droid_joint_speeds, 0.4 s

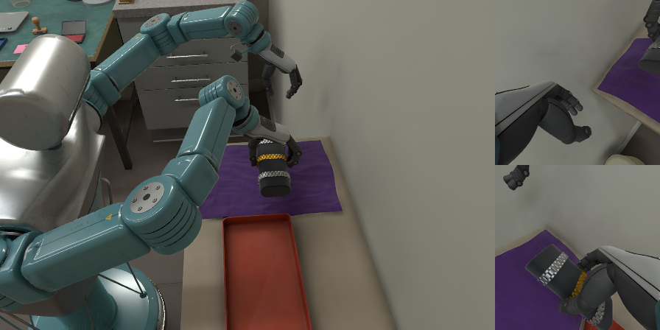R joints 132 1 -93 79 -104 84 -102, 613 61 89, 0 -1 -100, 100 1 0, 67, tips 15 6 124, 21 88 125, 4 88 125. L joints 128 55 -86 89 86 -75 24, 657 306 110, 0 0 -100, -98 20 0, 34, tips 15 -22 124, 21 -71 125, 4 -72 125. Torso joints 103. Base. Camera 545 -572 717, 1 70 -71, 100 -4 -2

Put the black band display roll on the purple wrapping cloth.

[-0.05, -0.16, -0.03, -0.03, -0.05, -0.01, 0.14, 0.45, 0.000, 0.000, 0.000, 0.000, 0.000, 0.000, 0.000, 0.000, 0.000, 0.00, 0.00, 0.00, 0.00, 0.00, 0.00, 0.00, 0.64, 0.000, 0.000, 0.000, 0.000, 0.000, 0.000, 0.000, 0.000, 0.000, 0.000, 0.000, 0.000, 0.000]
